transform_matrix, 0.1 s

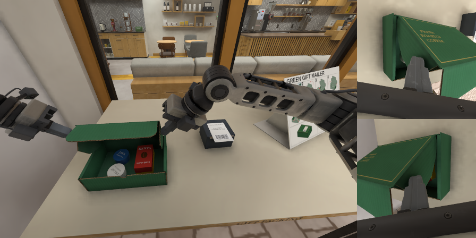R 428 -84 179, 34 51 -79, -3 -83 -56, 0. L 488 175 179, 9 -61 -79, -33 -77 55, 0. Base. Head -18 37. Camera 122 -27 454, 76 -25 -60, -31 -95 0
right matrix: 0.939 -0.033 0.343 0.428 -0.217 -0.829 0.515 -0.084 0.267 -0.558 -0.786 0.179; gripper: 0.000
left matrix: 0.941 -0.328 0.086 0.488 -0.212 -0.766 -0.606 0.175 0.265 0.552 -0.791 0.179; gripper: 0.000
base: 0.000 0.000 0.000
head: -0.314 0.642

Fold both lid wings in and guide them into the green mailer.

right matrix: 0.941 -0.036 0.336 0.411 -0.215 -0.830 0.515 -0.079 0.260 -0.557 -0.789 0.152
left matrix: 0.942 -0.327 0.076 0.470 -0.217 -0.765 -0.606 0.177 0.256 0.554 -0.792 0.152
head: -0.313 0.642
